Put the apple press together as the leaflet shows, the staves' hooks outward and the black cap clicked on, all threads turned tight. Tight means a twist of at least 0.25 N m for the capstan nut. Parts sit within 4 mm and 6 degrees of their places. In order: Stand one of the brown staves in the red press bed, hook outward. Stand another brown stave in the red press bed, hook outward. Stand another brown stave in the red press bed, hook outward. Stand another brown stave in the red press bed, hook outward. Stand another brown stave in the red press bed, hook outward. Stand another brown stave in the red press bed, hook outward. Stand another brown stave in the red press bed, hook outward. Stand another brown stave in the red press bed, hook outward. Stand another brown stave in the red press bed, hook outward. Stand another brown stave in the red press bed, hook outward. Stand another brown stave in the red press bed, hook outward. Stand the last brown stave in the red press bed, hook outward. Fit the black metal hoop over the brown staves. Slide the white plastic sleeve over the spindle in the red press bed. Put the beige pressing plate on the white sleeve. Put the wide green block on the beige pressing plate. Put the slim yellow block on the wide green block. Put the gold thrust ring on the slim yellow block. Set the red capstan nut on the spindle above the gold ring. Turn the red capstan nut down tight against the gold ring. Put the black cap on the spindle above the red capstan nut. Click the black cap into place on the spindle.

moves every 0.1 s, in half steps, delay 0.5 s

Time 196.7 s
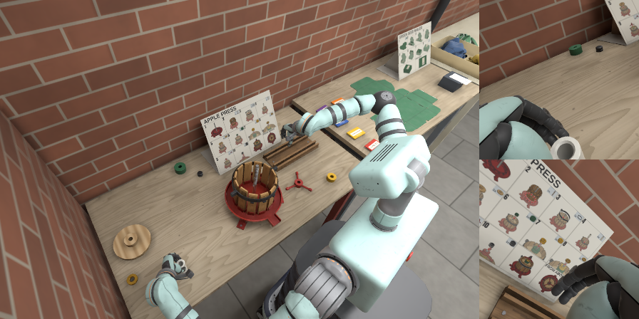C550 R556712458500600500466500594040t513513604i517566606m504565605e636653451 L451749334535590526559501419027t513482605i517442606m503442606e503722257

L503482500
L506462505500502500500
L519446520500508500500m500505499
L534436537500514500500e475474507
L546426550500518500500
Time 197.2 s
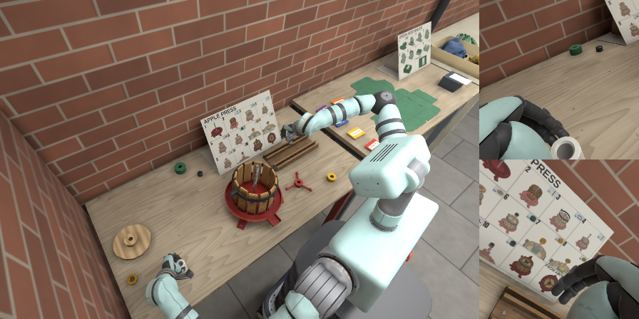C550 R556712458500600500466500594040t513513604i517566606m504565605e636653451 L451749334535590526559501419025t513480604i518443605m503442605e503722257

L557418560500520500500
L561414564500520500500
L561414564500520500500
L558412564501520499500e456454546
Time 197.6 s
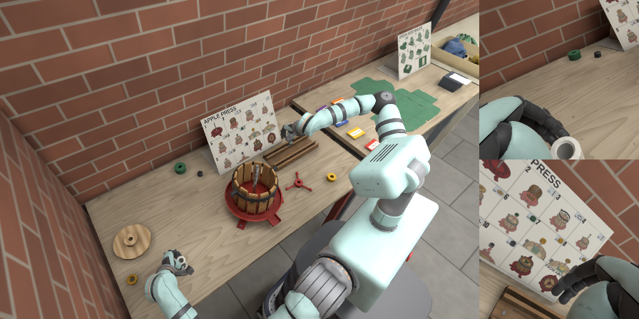C550 R556712458500600500466500594040t513513604i517566606m504565605e636653451 L454740337536590525556501417025t513480604i518443605m504442605e499717256

L558412564501520499500e457458556
L560412565501520499500
L560412565501518499500
L561412564501518499500
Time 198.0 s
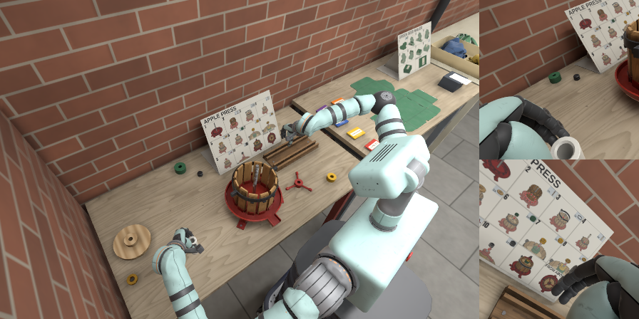C550 R556712458500600500466500594040t513513604i517566606m504565605e636653451 L465722350539590518543500410025t513480604i518443605m504443605e490706262

L561412564501520499500
L558414564503520500500e476454592
L557416562503520500500e483456596
L552424556501518499500e490456588
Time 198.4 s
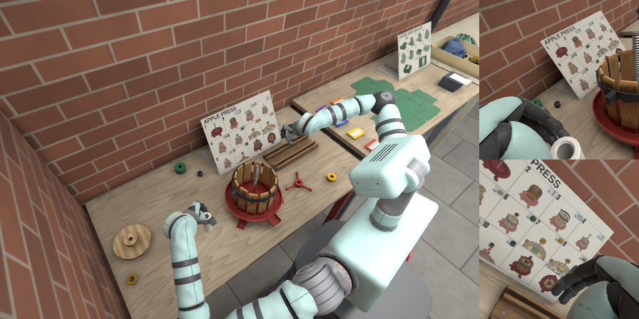C550 R556712458500600500466500594040t513513604i517566606m504565605e636653451 L478703364541590512529500404025t513480604i518443605m504443605e481695275

L545438546500514500500
L534454534501512501500
L525466523503508500500
L513482512501504499500
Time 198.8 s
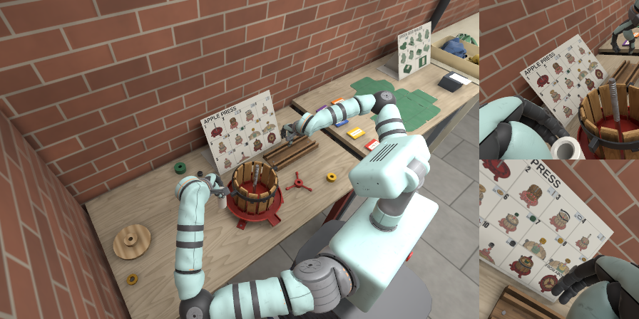C550 R556712458500600500466500594040t513513604i517566606m504565605e636652451 L491684378543590506515500401025t513480604i518443605m504443605e476684293

hold
hold
hold
hold
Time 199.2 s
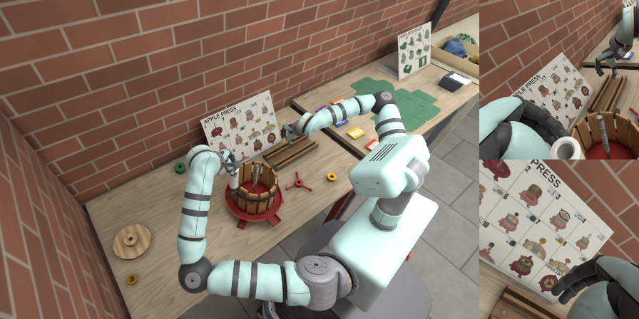C550 R556712458500600500466500594040t513513604i517566606m504565605e636652451 L499671387543590501504500400025t513480604i518443605m504443605e475677306

hold
L501502496
hold
hold
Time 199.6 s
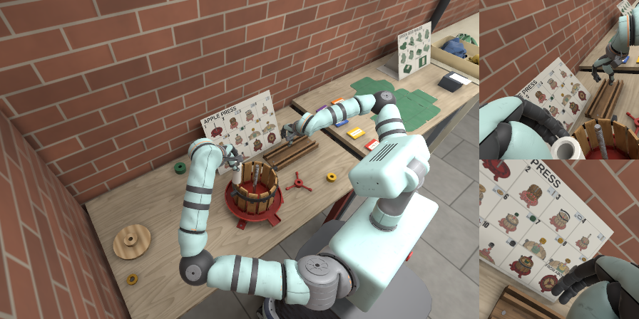C550 R556712458500600500466500594040t513513604i517566606m504565605e636653451 L500670388544590501503500400025t513480604i518443605m504443605e476676307

hold
B500502496
B500509484
B501518468
B502526453
B503531441
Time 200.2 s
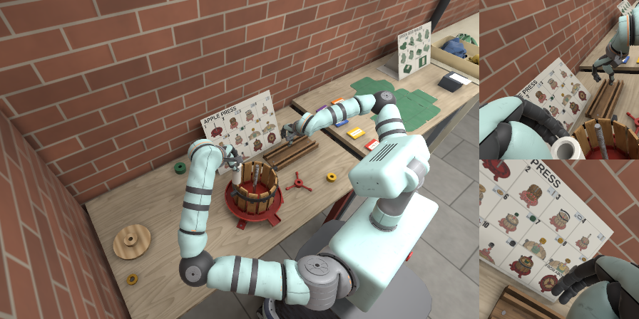C550 R556712458500600500466500594040t513513604i517566606m504565605e636653451 L500670388544590501503500400025t513480604i518443605m504443605e476677307

B504535435
B504536434
B503533439
B502528448
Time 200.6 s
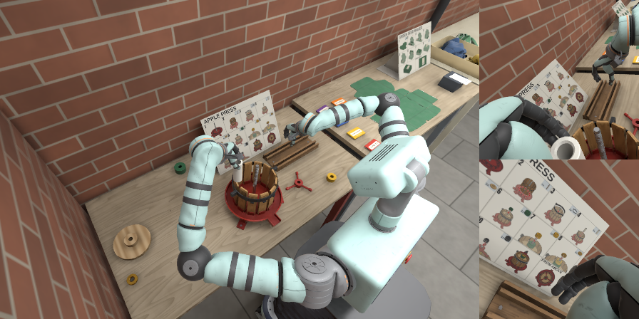C550 R562712458500600500472500596040t513513604i517566606m504565605e642653443 L501670392543590498496500400025t513480604i518443605m504443605e469677314

B501521460
B501512476
B500506489
B498507487
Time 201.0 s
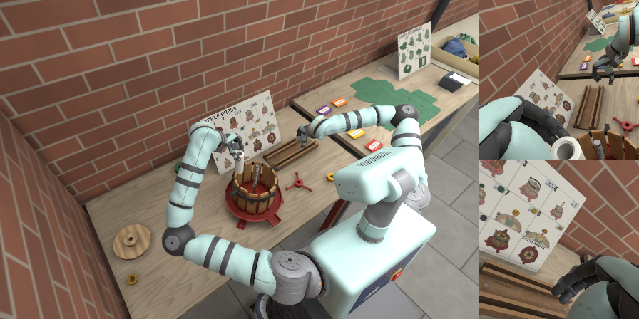C550 R576712456500600500491500600040t513513604i517566606m504565605e652653426 L503670402542590490476500403025t513480604i518443605m504443605e457677333

B495515472
B493524455
B491531443
B490536437
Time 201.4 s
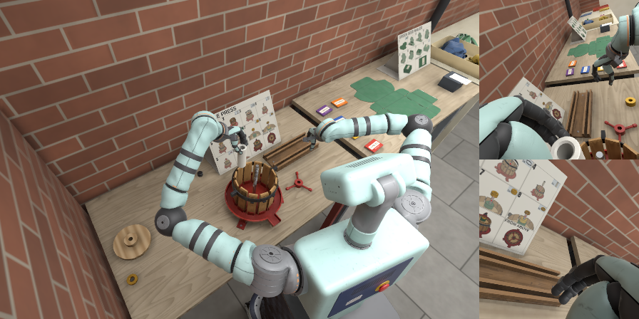C550 R583712453500600500502500600040t513513604i517566606m504565605e656653417 L505670408541590485467500406025t513480604i518443605m504443605e453677341

B491536435
B492534438
Lt502488497 B492529447
B493522460
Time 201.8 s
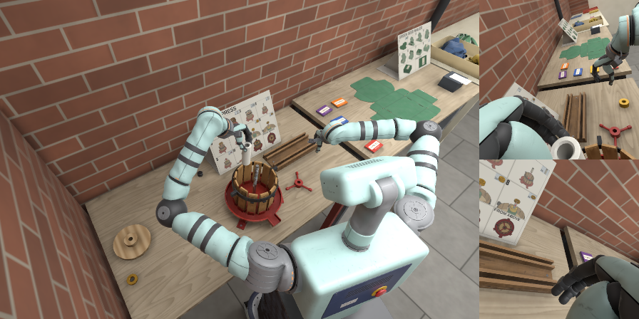C550 R592712448500600500512500599040t513513604i517566606m504565605e661652401 L510670410539590481457500410025t513480604i518443605m504443605e450677351

B496512476
hold
hold
hold
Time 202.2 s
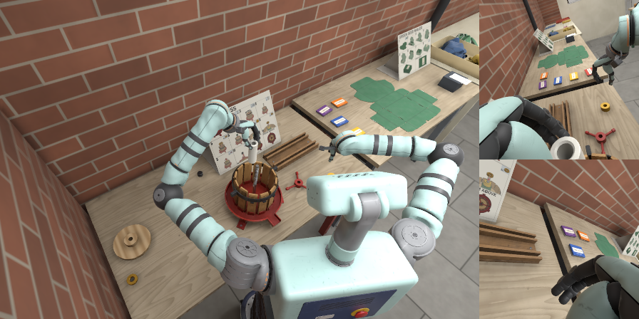C550 R604712434500600500531500595040t513513604i517566606m504565605e663653377 L517670413535590474441500420025t513480604i518443605m504443605e448677366

hold
hold
hold
hold
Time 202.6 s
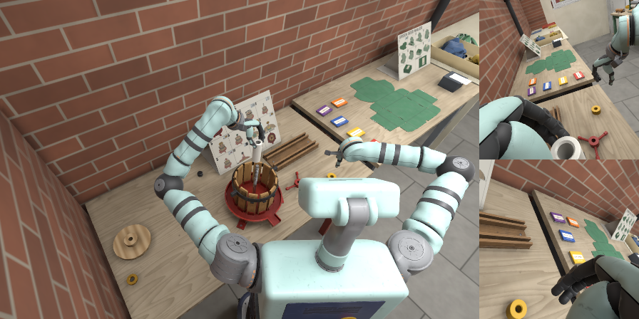C550 R608712430500600500536500593040t513513604i517566606m504565605e664653371 L519670414533590472436500423025t514480604i518443605m504443605e448677369

hold
L504516498
L506532496502500502500
L506538496504500502500
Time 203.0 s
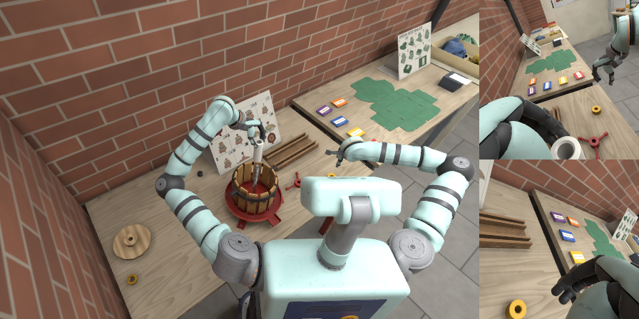C550 R608712430500600500536500593040t513513604i517566606m504565605e664652371 L520670414533590472436500423025t514480604i518443605m504443605e448677369

L506534496
L504522498
hold
Lt500488497
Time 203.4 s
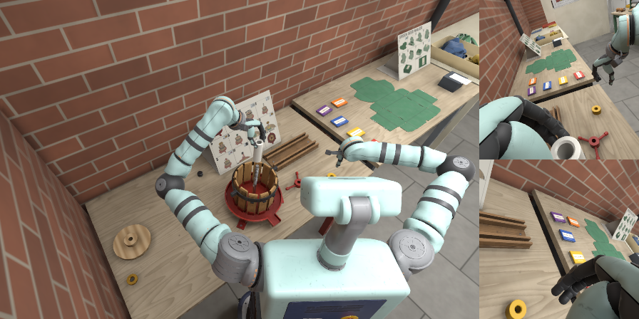C550 R608712430500600500536500593040t513513604i517566606m504565605e664653371 L520672414533590472436500423025t514480604i518443605m504443605e447679369

hold
hold
L500504496502500502500
L500508496
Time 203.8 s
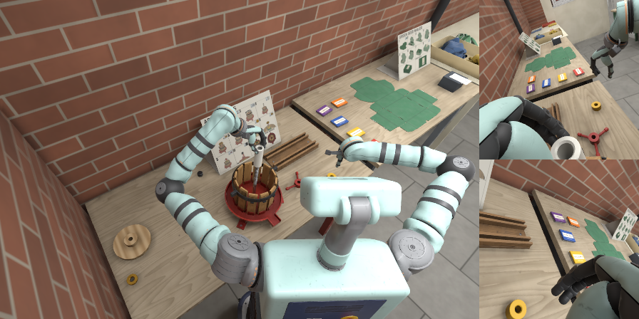C550 R608712430500600500536500593040t513513604i517566606m504565605e664653371 L521678414533591473436501423025t514480604i518443605m504443605e447682368

L500510496
L500510498
L500512498
L500512498
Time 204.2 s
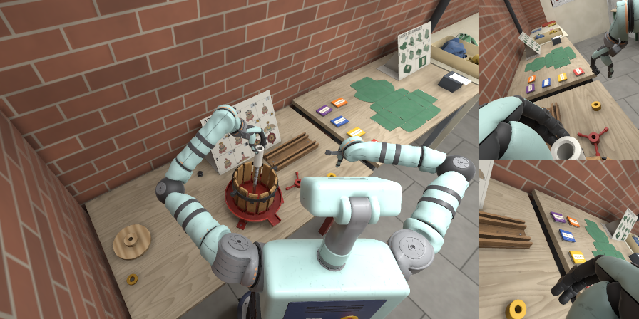C550 R608712430500600500536500593040t513513604i517566606m504565605e664653371 L521678414532591474436500423025t514480604i518443605m504443605e447682368

L500510498
L502508498
L502506496
hold
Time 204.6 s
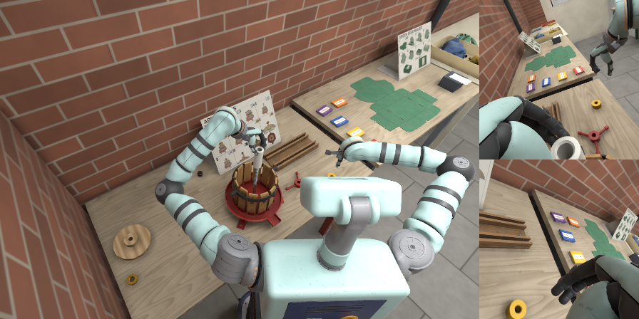C550 R608712430500600500536500593040t513513604i517566606m504565605e664653371 L521680414532591474436501423025t514480604i518443605m504443605e447683368

hold
hold
L500524498
L500548498
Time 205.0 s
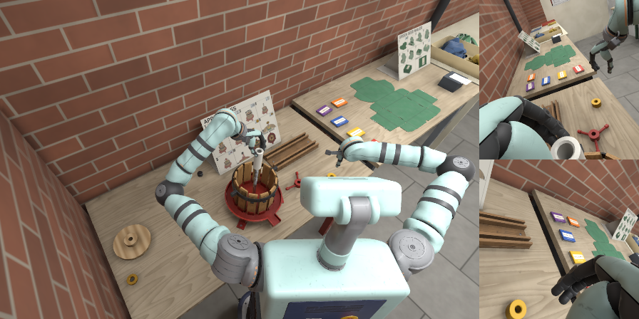C550 R608712430500600500536500593040t513513604i517566606m504565605e664653371 L521682414532591474436500423025t514480604i518443605m504443605e446685368

L498560498e500544490
L498562498e502548488
L500564498
L500564498
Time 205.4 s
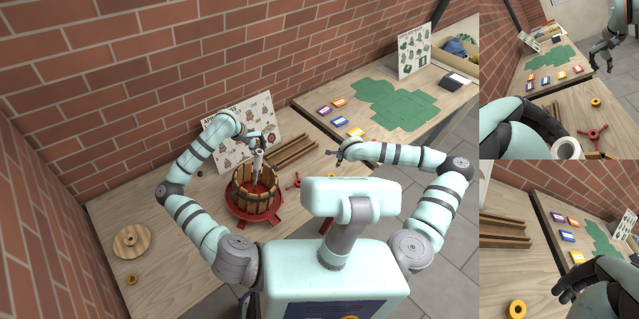C550 R608712430500600500536500593040t513513604i517566606m504565605e664652371 L521683414532591474436501423025t514480604i518443605m504443605e446686367

L500564498
L500564498
L498564498t499488497
L498564498e508544484
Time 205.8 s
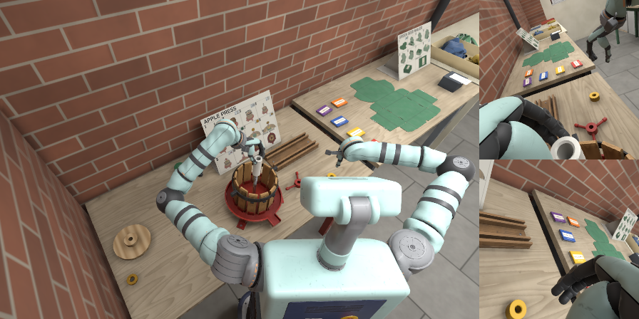C550 R608712430500600500536500593040t513513604i517566606m504565605e664652371 L521696414532591474436501423025t514480604i518443605m504443605e446696364

L500564498
L500564498
L500564498
L500564498
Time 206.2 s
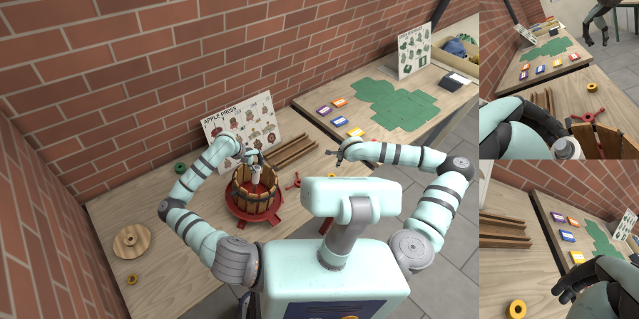C550 R608712430500600500536500593040t513513604i517566606m504565605e664652371 L521710414532591474436501423025t513480604i518443605m504443605e446705360

L500554498
L500544498
L498534498
L498524498e508518494
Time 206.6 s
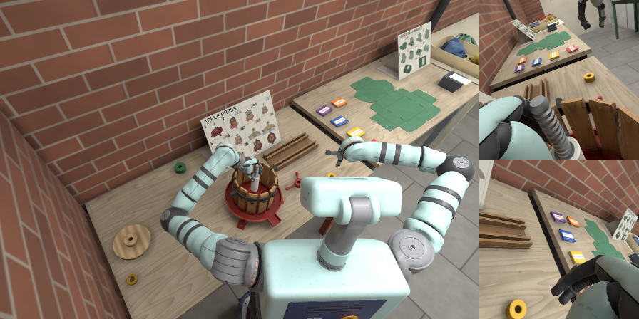C550 R608712430500600500536500593040t513513604i517566606m504565605e664652371 L521724414532591474436501423025t512480604i518443605m504443605e448714356

L500514498e508512498
hold
Lt501488497
hold
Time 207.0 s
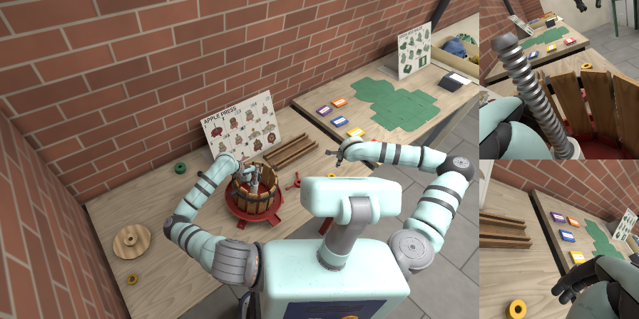C550 R608712430500600500536500593040t513513604i517566606m504565605e664652371 L521735414532591474436500423025t512480604i518443605m504442605e449719353

L500502498
hold
L500502498
hold
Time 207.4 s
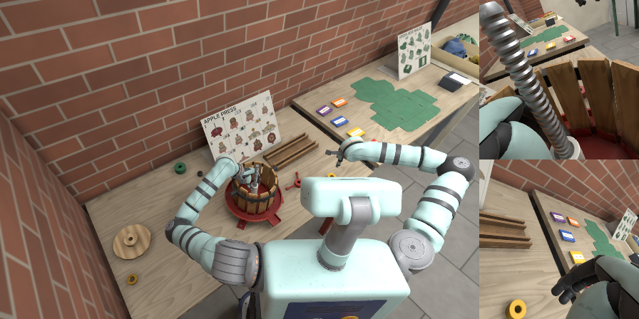C550 R608712430500600500536500593040t513513604i517566606m504565605e664653371 L521737414532591474436501423025t512480604i518443605m504442605e450721352

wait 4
Lt501489498i499507499
Lt501495499i500503499m500502499
Lt500501500i501500500m500499500
Li500499500
Lt500501500i500498500m500498500
Lt500502500i500498500m500498500
L500500498t500503500i500497500m500497500
Lt500508500i500492500m500491500
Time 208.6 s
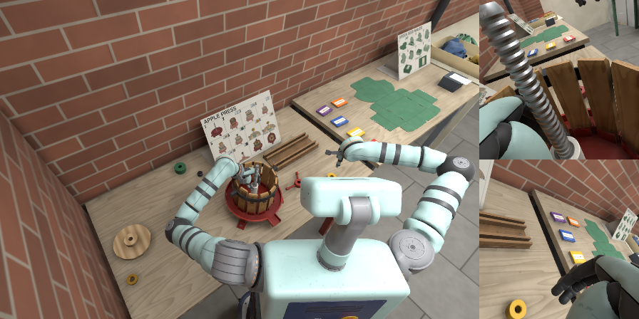C550 R608712430500600500536500593040t513513604i517566606m504565605e664653371 L521737414532591474436501423027t513481604i518442605m504442605e450721352

Lt500506500m500492500
hold
Li500498500
hold
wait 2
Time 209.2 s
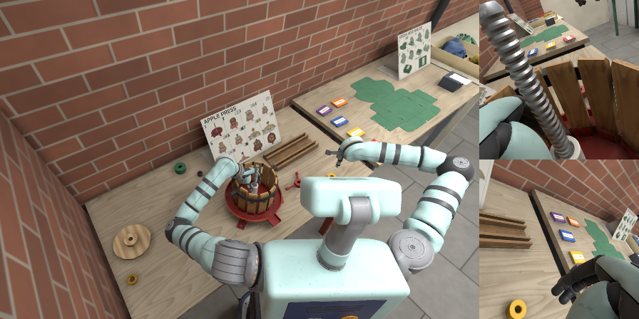C550 R608712430500600500536500593040t513513604i517566606m504565605e664653371 L521737414532591474436500423039t513487604i518436605m504435606e450721352

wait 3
L500484498
L500456498
L500426498
L500400498
L502400498t500506500i500494500m500495500e489440534
L500422498t500512500i500488500m500489500e496452526
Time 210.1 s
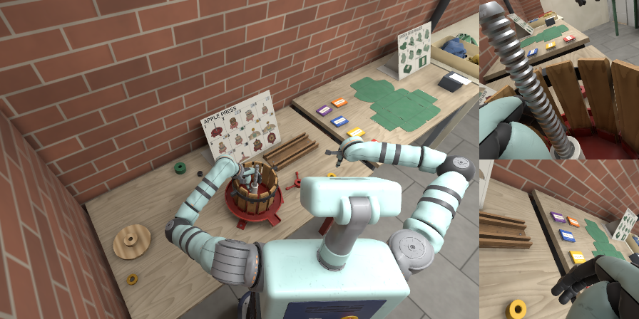C550 R608712430500600500536500593040t513513604i517566606m504565605e664653371 L521736414532591474436500423045t513489604i518433605m503431605e450720353

L500452498e498470516
L500480498
hold
hold
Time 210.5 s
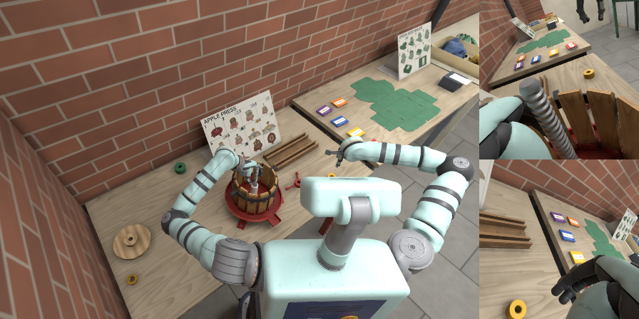C550 R608712430500600500536500593040t513513604i517566606m504565605e664653371 L521718414532591474436501423045t513489604i518432605m503431605e447708359

hold
L498502500500498500500
L490502510502488500500e504510498
L472504530504470502500e508526492
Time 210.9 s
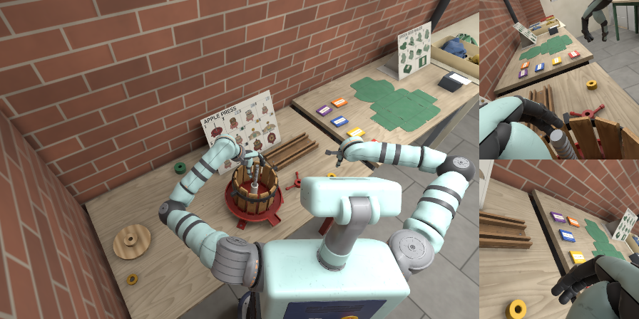C550 R608712430500600500536500593040t513513604i517566606m504565605e664653371 L521709414532591474436500423067t513501604i518421605m503421605e446704361

L445506549506448502500e512542486
L413508563506426498500e516558478
L371512570504400492500e520570468
L323522561500376488500e527578456
L272540531498356484500e531582444
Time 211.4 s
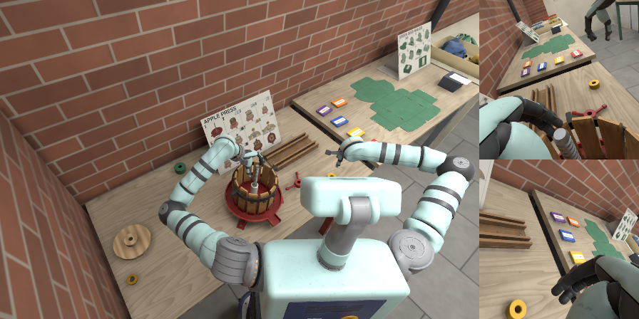C550 R608712430500600500536500593040t513513604i517566606m504565605e664652371 L519710416533592477442501419068t513501604i518421605m503421605e447707360

L230564480496340482500e533584432
L209586416494330482500e537580425
L216600346492330488500e539572419
L253602290490336496500e539560419
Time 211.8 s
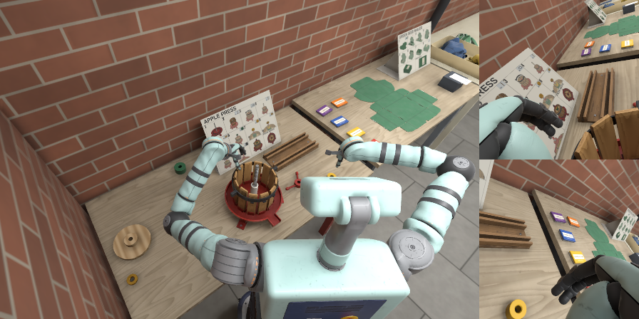C550 R608712430500600500536500593040t513513604i517566606m504565605e664653371 L496711431543590504501504400068t513501604i518421605m503421605e451721353

L308592263486350504500e537548425
L368570268484374510500e533534436
L419548307484404512500e527524452
L458528369488438510500e516514470
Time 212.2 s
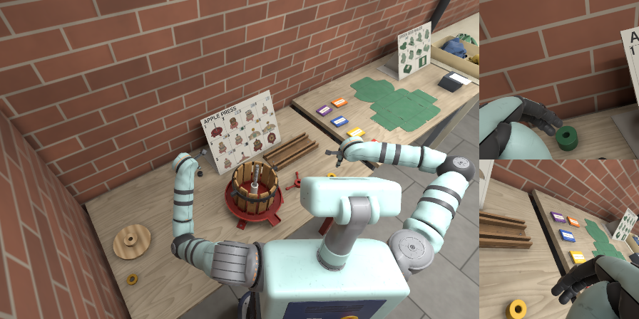C550 R608712430500600500536500593040t513513604i517566606m504565605e664653371 L437726423525585546593492464068t513501604i518421605m503421605e459738336

L483514436492470506500
L496504480496490504500
hold
hold
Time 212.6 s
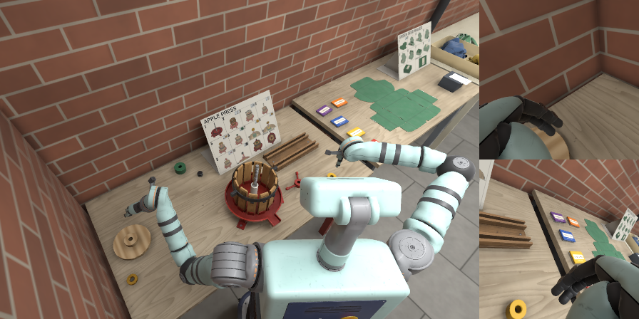C550 R608712430500600500536500593040t513513604i517566606m504565605e664653371 L398743375477589539579494560068t513501604i518421605m503421605e466746322

L500524498
L500546500
L500558502498498500500
L500560502t500498500i500502500m500502500e500502474
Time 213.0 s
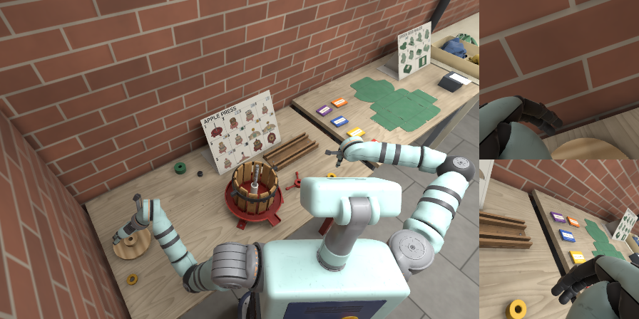C550 R608712430500600500536500593040t513513604i517566606m504565605e664653371 L394746362467589530566500575068t513501604i518421605m503421605e467747320

L500556500t500493501i499503501m500501500
L502548498t500496500i500502500m500502500
L502530498t500494500i500504500m500505500
Lt500496500
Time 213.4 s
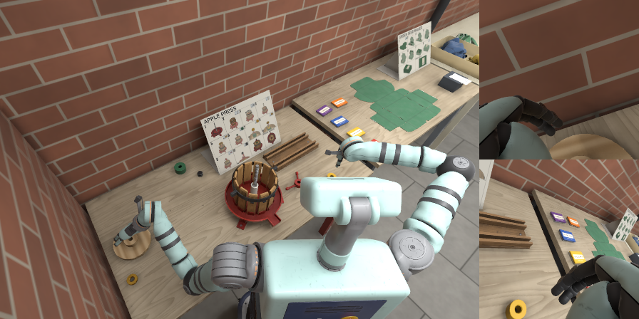C550 R608712430500600500536500593040t513513604i517566606m504565605e664653371 L394752363466590529566500576068t513501604i518421605m503421605e468748317

Lt500495500i500504500m500505500
Lt500495500i500504500m500505500
Li500504500m500505500
Lt500501500i500504500m500505500
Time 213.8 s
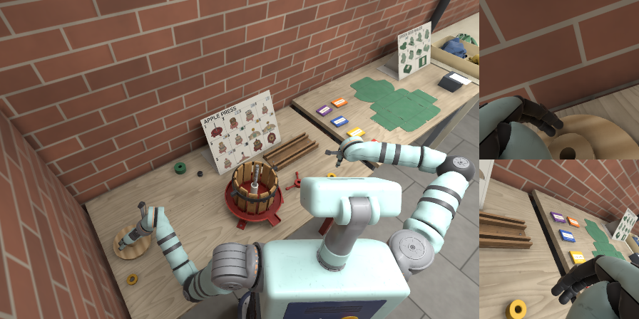C550 R608712430500600500536500593040t513513604i517566606m504565605e664653371 L394763363466590528565501576061t513496605i518423606m503422605e468749312

Li500501500m500500499
Lt500489499i500505499m500503499
Lt501477497i499511499m500506499
L500498498t502471494i499517497m500510498
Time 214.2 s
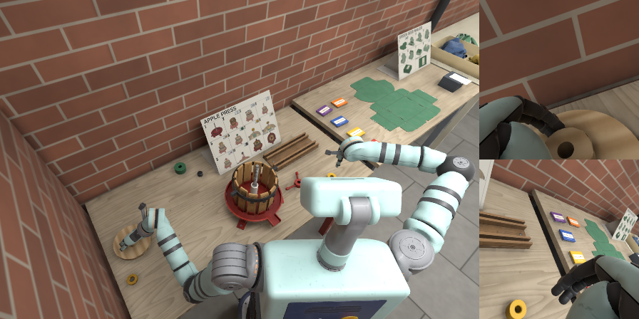C550 R608712430500600500536500593040t513513604i517566606m504565605e664653371 L394764363466590528565501576051t513492604i518428606m504429605e468749312

L502484500500502500500
L506466502500506500500t502472494i500519497m500512498
L518458512500518500500
L534454527500534500500e494498486
L551446539500552500500e490498476
L565438549500566500500e488496478
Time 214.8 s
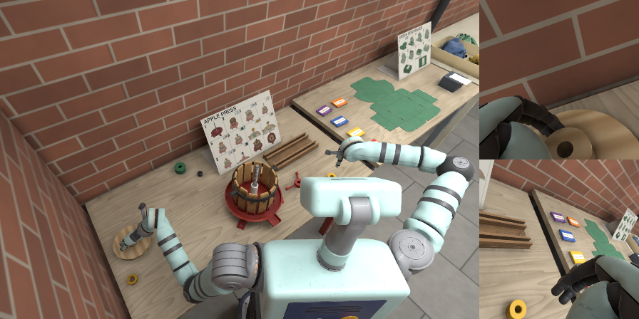C550 R608712430500600500536500593040t513513604i517566606m504565605e664653371 L394763363466590528565501576047t513489604i517430605m503430605e468749313

L573434555502572500500e484494488
L575434557502572500500e480490500
L577434557500570498500e478488516
L579432555500570498500e478486530
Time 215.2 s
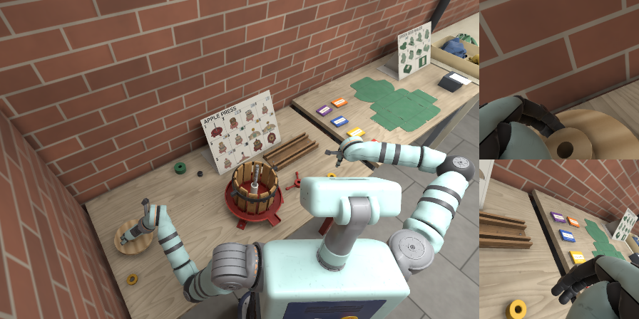C550 R608712430500600500536500593040t513513604i517566606m504565605e664653371 L400754368472590534579501562046t513490605i518431605m503431605e467748310

L581434553500570500500e477486542
L583434553500568500500e475484554
L585434551500562498500e475478562
L587434549502558498500e473470564
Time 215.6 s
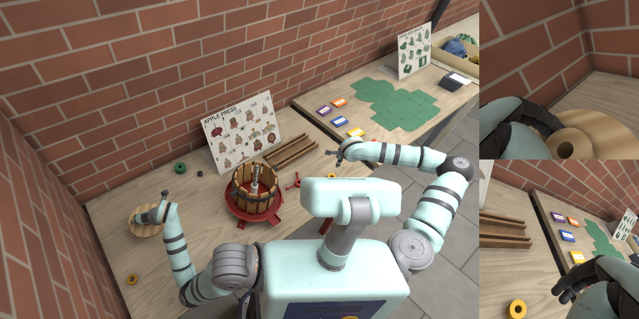C550 R608712430500600500536500593040t513513604i517566606m504565605e664653371 L416740380493590543599501514046t513490605i518431605m503431605e463747310

L591434545502554498500e447452547
L593436541500550498500e418432529
L595440535500546498500e424422531
L600442532500542498500e449428549
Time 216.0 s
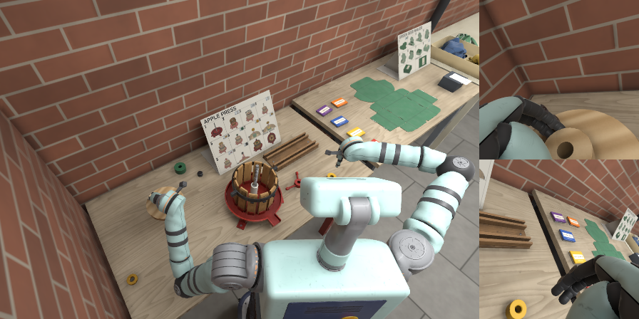C550 R608712430500600500536500593040t513513604i517566606m504565605e664653371 L435725392515590541593500464046t513490605i518431605m503431605e458743321

L602442530500536498500e469432566
L604444528500532498500e483434574
L606446526502530498500e495436578
L608450524502528498500e507438580
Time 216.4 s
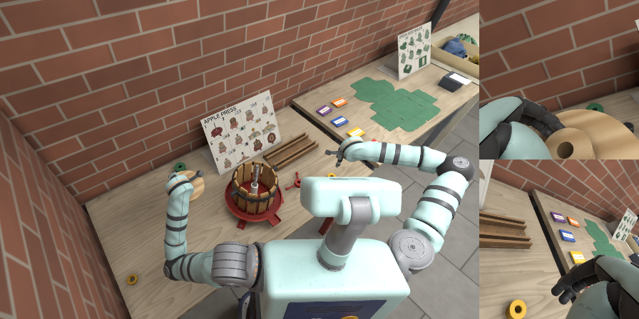C550 R608712430500600500536500593040t513513604i517566606m504565605e664653371 L455711402530590532573500431046t513490605i518431605m503431605e445730329

L610454522500524498500e519442582
L612460518500522498500e533446581
L610472512500516498500e541456575
L604484506500510498500e545466567
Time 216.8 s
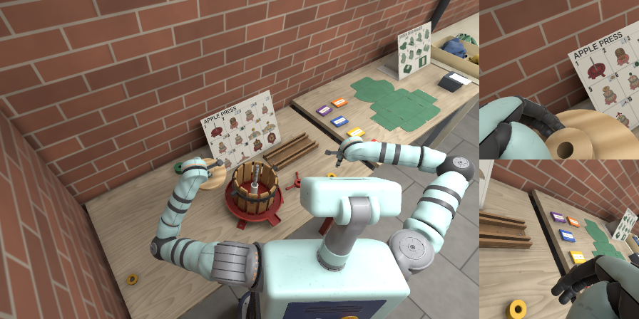C550 R608712430500600500536500593040t513513604i517566606m504565605e664653371 L478699408537590522552500415046t513490605i518431605m503431605e441715345

L588494501502506496500e541476551
L568502499502504498500e535486537
L542510499
L520516498
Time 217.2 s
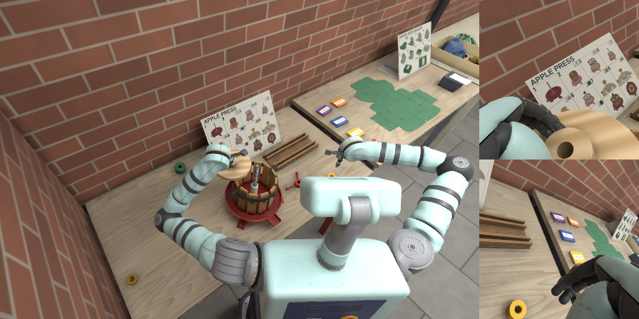C550 R608712430500600500536500593040t513513604i517566606m504565605e664652371 L502691413540590516536500407046t513490605i518431605m503431605e447703362

L508512498
L502504498500500498500
hold
hold
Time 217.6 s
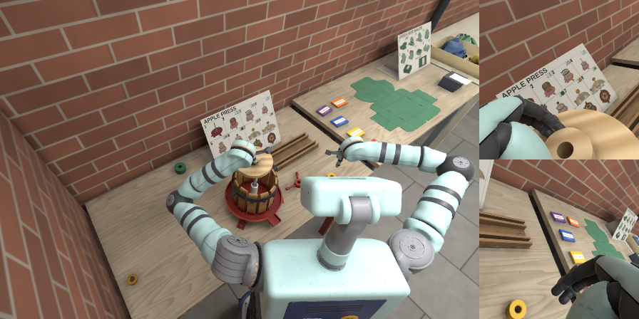C550 R608712430500600500536500593040t513513604i517566606m504565605e664653371 L519690414541590514532500405046t513490605i518431605m503431605e454700370

L500502498
L502506498500500502500
L502510498
L500510498
